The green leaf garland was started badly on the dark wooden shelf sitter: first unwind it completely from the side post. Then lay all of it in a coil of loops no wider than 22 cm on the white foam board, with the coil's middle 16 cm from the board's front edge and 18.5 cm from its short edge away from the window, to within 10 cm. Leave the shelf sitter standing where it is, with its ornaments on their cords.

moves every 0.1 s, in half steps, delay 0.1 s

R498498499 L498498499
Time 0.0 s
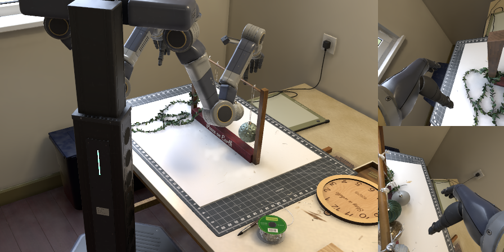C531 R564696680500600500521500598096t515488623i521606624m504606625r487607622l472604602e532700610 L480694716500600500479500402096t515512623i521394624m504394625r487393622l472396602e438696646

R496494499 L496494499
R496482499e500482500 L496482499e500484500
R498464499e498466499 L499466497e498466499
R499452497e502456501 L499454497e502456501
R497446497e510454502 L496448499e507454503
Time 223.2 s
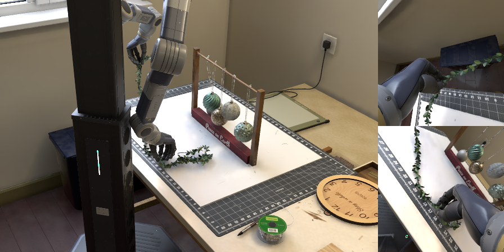C531 R481751615502600503553496585005t515537624i521557626m504557626r487556621l472558609e490632566 L452717755516598492588482455000t515459624i522448626m506448626r488453622l472451609e438636678

Rt500507498i500495499l500494500
Rm500497499
hold
Rt500505499r500499500l500499500
Rt500504499i500497499
Rt500503499m500498500
hold
Rt500502499i500498499
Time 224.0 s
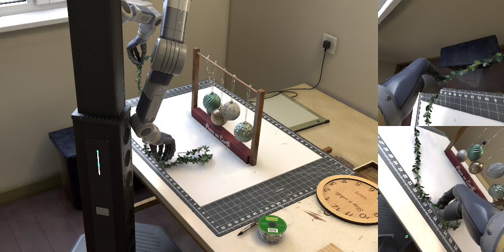C531 R481751615502600503553496585003t515537624i521555626m504555626r487549621l472551609e490632566 L452717756516598492588482455000t515459624i522448626m506448626r488453622l472451609e438636678

Rl500499500
hold
Rt500502500
hold
R505500493500492500500 L500500494
R511500487500480500500 L501502486500498500500
R517500483500470500500 L504504480
R521500480500466500500 L506504479
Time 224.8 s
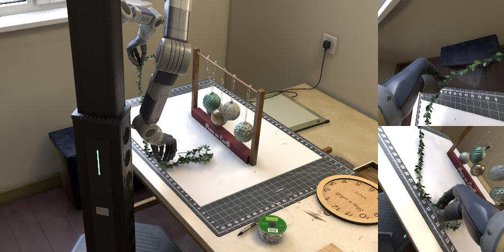C531 R482751614502600503544496590003t515537625i521555625m504555626r487549621l472550609e493631566 L452717754516598492588482456000t515459624i522448626m506448626r488453622l472451609e439637677

R524500477500460500500 L506504474
R527500474500454500500r500499500 L507506471500498500500
R531500471500448500500e597496517 L508506469
R531500469500446500500e599494526 L506506468
R534500468500444500500 L507508466500498500500
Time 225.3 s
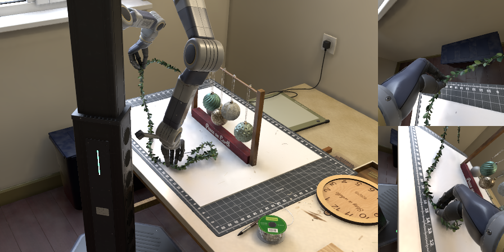C531 R490751607500600503502497600003t515537625i521555625m504555626r487549621l472550609e515630567 L454719746516598492588483456000t515459624i522448626m506448626r488453622l472451609e439640671

R534500468500442500500 L508508464
R531500469501444498500 L508508464
R531500469501446498500 L507508466e503506471
R529500471500448500500 L504506467500498500500
R526500472500452500500 L505506470
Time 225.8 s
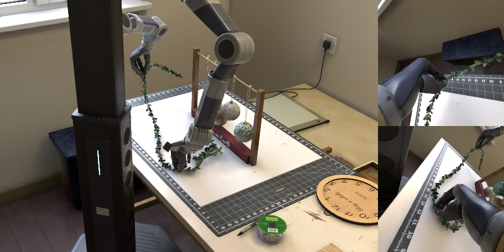C531 R499751598499600503450497587003t515537625i521555625m504555626r487548621l472550609e537628578 L457721737516598492589483457000t515459624i522448626m506448626r488453622l472451609e439643663

R523500475500458500500 L505506472
R521500478500462500500 L503504475
R516500482500468500500 L504502480
R511500487500476500500 L502502484
R506500491
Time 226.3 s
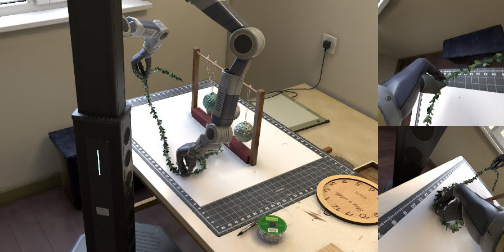C531 R505751593497600503422496563003t515537625i521555625m504555626r487548621l472550609e547628589 L459723731515599492589483458000t515459624i522448626m506448626r488453622l472451609e438645657

R501500496 L497500497
hold
hold
hold
hold
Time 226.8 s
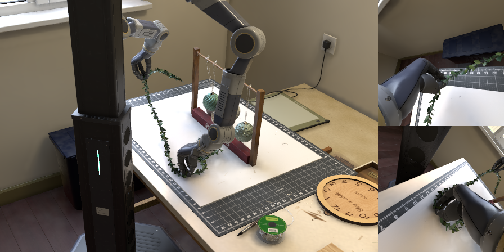C531 R506751592497600503421496561003t515537625i521555625m504555626r487548621l472550609e548628590 L459723730515599492589483458000t515459624i522448626m506448626r488453622l472451609e438645656

hold
hold
hold
hold
R498500499500498500500
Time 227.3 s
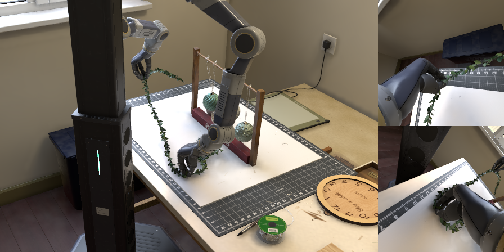C531 R506751592497600503421496561003t515537625i521555625m504555626r487548621l472550609e548628590 L459723730515599492589483458000t515459624i522448626m506448626r488453622l472451609e438645656

hold
hold
Rt500499500i500502500m500502500r500505501l500505501
Rt500494500i500507500m500507500r500511501l499511501
Rt499492500i500510500m500510500r500516501l500512500
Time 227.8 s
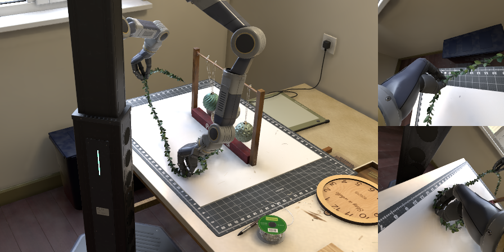C531 R506751592497600502420496560004t516537625i521556625m504556626r487551622l472553609e549628590 L459723730515599492589483458000t515459624i522448626m506448626r488453622l472451609e438645656

Rt499491500i500509500r501512500l500512500
Rt499493500i500507500r500508499l501507499
Rt500497500i500502500r500503499l501505500
Rt500500499
R496494499500502500500t500501500i500499500
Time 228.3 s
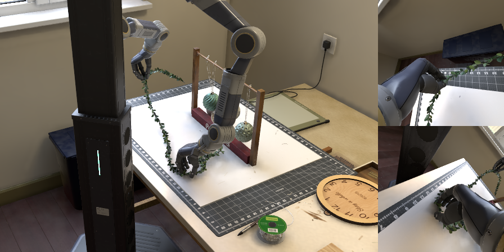C531 R506751592497600502420496560024t515527625i521567625m504565626r487565621l472566609e549628591 L459723730515599492589483458000t515459624i522448626m506448626r488453622l472451609e438645656

R496468499500508500500e515472489
R498446499501516498500e521450474
R498442499501526498500
R496450500500536500500
R494458504500550500500
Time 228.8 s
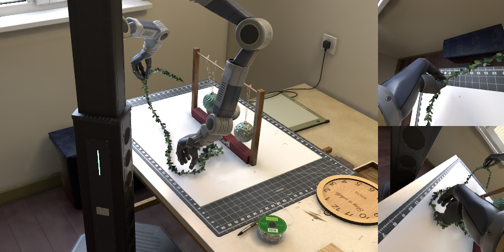C531 R506740592498600503431497572022t515528625i521566625m504565626r487566621l473568609e551620585 L459723730515599492589483458000t515459624i522448626m506448626r488453622l472451609e438645656

R493466508502562501500
R492476510502576501500
R492484510500586500500
R491490512500594500500e396492431
R491496512500596500500e383500443
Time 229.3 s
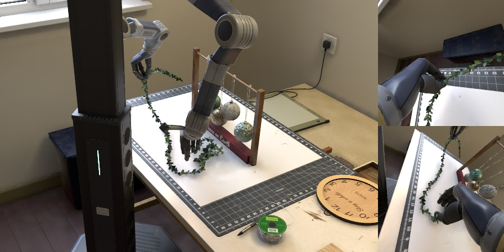C531 R505733595500600503494497600022t515528625i521566625m504565626r487566621l473568609e536611565 L459723730515599492589483458000t515459624i522448626m506448626r488453622l472451609e438645656

R491500512500594500500e374502455
R491500512501588498500e375504468
R492500510501572498500e391504483
R495500507500554500500e417502493
R497500503500528500500
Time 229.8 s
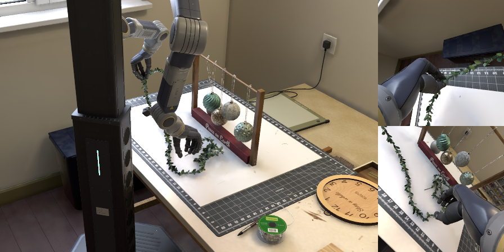C531 R503733598503600503568496573022t515528625i521566625m504565626r487566621l473568609e503611554 L459723730515599492589483458000t515459624i522448626m506448626r488453622l472451609e438645656

R498500499500508500500
hold
hold
hold
hold
R517508500500512500500
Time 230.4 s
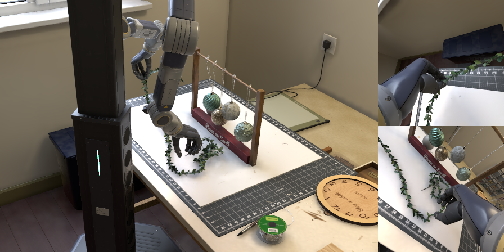C531 R503733598503600503573496568022t515528625i521566625m504565626r487566621l473568609e498612554 L459723730515599492589483458000t515459624i522448626m506448626r488453622l472451609e438645656

R538518502500524500500
R544522502500528500500
R547522501500530500500
R547522501500530500500
R544522502500530500500
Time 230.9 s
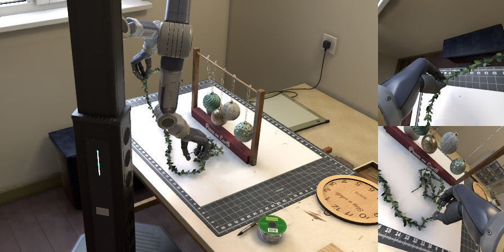C531 R513738598503600502586496551022t515528625i521566625m504565626r487566621l473568609e494616556 L459723730515599492589483458000t515459624i522448626m506448626r488453622l472451609e438645656

R540520501500528500500e481526516
R534516501499524497500e485522516
R521508502499514497500e487514510
hold
R498500499500500500500
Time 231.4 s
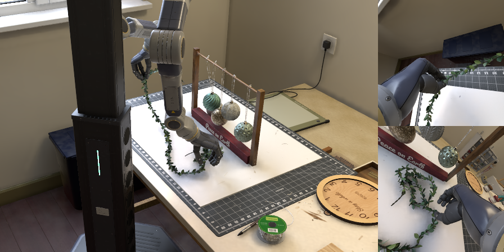C531 R523742599504600502595496531022t515528625i521566625m504565626r487566621l473568609e489622559 L459723730515599492589483458000t515459624i522448626m506448626r488453622l472451609e438645657

hold
R496502499
R496516499
R494532500t500503500i500497500m500497500r500497500l500497500
R493538502t500505499i500498500m500498499
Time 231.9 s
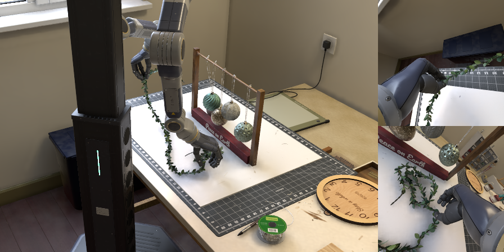C531 R523745599504600501595496530022t515528625i521566625m504565626r487566621l473568609e489623560 L459723730515599492589483458000t515459624i522448626m506448626r488453622l472451609e438645656

R494534500t500503500i500497500m500498500
R496520500t500504499m500498499r500494500l500494500
Rt500499500i500501500m500501500r500499500l500499500
Rt500499500i500499500m500499500r500501500l500501500
Rt500502500i500496500m500496500r500496500l500497500
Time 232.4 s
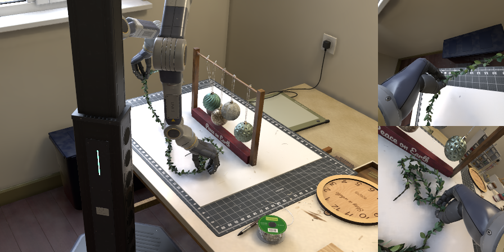C531 R522751599504600501595496531015t515532624i521563625m504563625r487560621l473562609e491629564 L459723730515599492589483458000t515459624i522448626m506448626r488453622l472451609e438645656

Rr500496500
Rt500504500i500495500m500495500r500495500
Rt500503500i500496500m500497500
Rt500503500
Rt500503499i500498499
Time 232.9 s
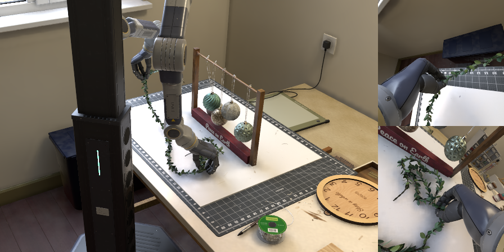C531 R522751599504600501595496530006t515536624i521557626m504557625r487557621l473559609e491629564 L459723730515599492589483458000t515459624i522448626m506448626r488453622l472451609e438645656

Rt500502500i500499500
Rt500502500i500498500m500499500r500494500l500494500
Rt500506498i500496499m500498499
Rt500500501i500501500m500499500r500501500l500500499
Ri500502500l500504500
Rm500501501
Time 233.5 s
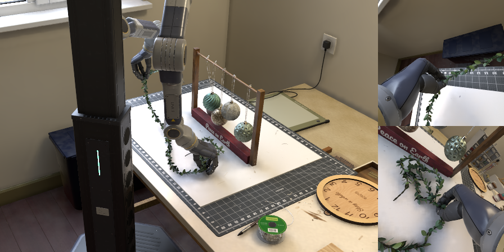C531 R522751599504600501595496530000t515541623i521553625m504555625r487552621l473554609e491629564 L459723730515599492589483458000t515459624i522448626m506448626r488453622l472451609e438645656

Rl500502500
Rt500499500
hold
R498500499500498500500
R498500499500488500500
R498498499500476500500
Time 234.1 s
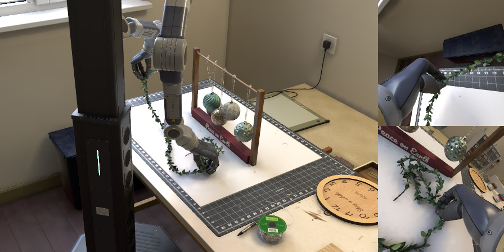C531 R522751599504600501595496531003t515538624i521556625m504556625r487556622l473558609e491629564 L459723730515599492589483458000t515459624i522448626m506448626r488453622l472451609e438645656

R499498497500464500500
R499500497500456500500
R499500497500448500500e581494502
R498500499500442500500
R500498500500438500500
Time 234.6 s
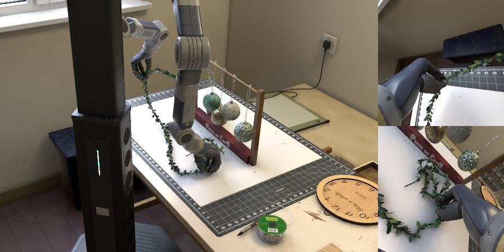C531 R522751599503600502574496567003t515538625i521556625m504556625r487556622l473558609e506627563 L459723730515599492589483458000t515459624i522448626m506448626r488453622l472451609e438645656

R498498499500434500500
R498500499500432500500
R498500499500432500500t499500500e579502540
R498498499500436500500
R498498499500440500500
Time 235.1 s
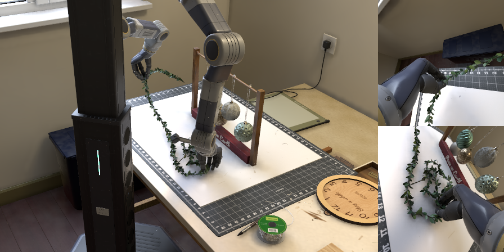C531 R522751599501600503519497598003t515538625i521556625m504556625r487556622l473558609e529626570 L459723730515599492589483458000t515459624i522448626m506448626r488453622l472451609e438645656

R498500499500446500500
R498500499500452500500
R498498499502462501500
R499498497500472500500t499496500i500504501m500504500r500504500l500504500
R498500499500484500500t499489499i500511501m500510500r500509500l500508500
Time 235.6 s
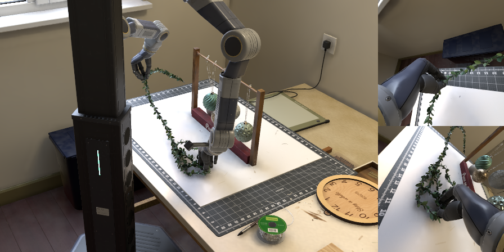C531 R522751599499600504474496596003t515538625i521556625m504556625r487556622l473559609e542626580 L459723730515599492589483458000t515459624i522448626m506448626r488453622l472451609e438645656

Rt499487499i500512500m500509500l500508500
Rt500488499i500510500l500506500
hold
Rt499493500i500505500
Rt499496501i500502500m500499500r500498500l500498500
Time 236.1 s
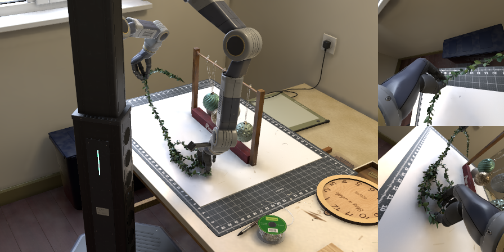C531 R522751599499600504469496595025t516526623i521568626m504565626r487565622l473568609e543626581 L459723730515599492589483458000t515459624i522448626m506448626r488453622l472451609e438645656

Rt500505500i500496499m500498499r500495500l500495500
R498494499t500512499i500493499m500497499e506496502
R498466499501506498500t501513498i500492499m500497499e516468487
R496438499501512498500i500495499
R490434498500522500500t500505499m500497500r500498500l500498500
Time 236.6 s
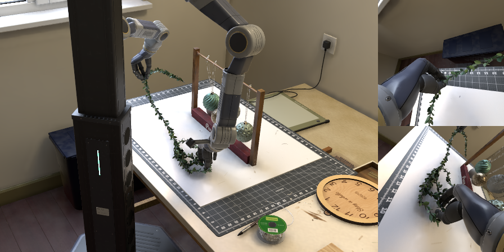C531 R522746599499600504472496596011t516536622i521561624m504562625r487560622l473563609e545624580 L459723730515599492589483458000t515459624i522448626m506448626r488453622l472451609e438645656

R482444497500532500500t499500500i500499500m500498500l500497500
R471458497500544500500t499497501r500498500
R462468498502554501500t499496502i500501501r500498500l500498500
R456480498502564501500t500496502
R452490496500570500500t500497501r500498500l500498500e385500444
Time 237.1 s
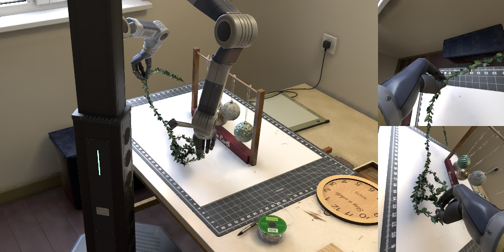C531 R515734599501600504512496599010t515535623i521561625m504560624r487558622l472560609e535610564 L459723730515599492589483458000t515459624i522448626m506448626r488453622l472451609e438645656

R453496499500572500500t500494501i500504501m500505501r500508500l500507500e379504459
R457498500500570500500r501507500e377508473
R464500499500558500500r501507500l500507500
R473500498500544500500r500503500l500504500 L500500500
R486500499500526500500l500502500
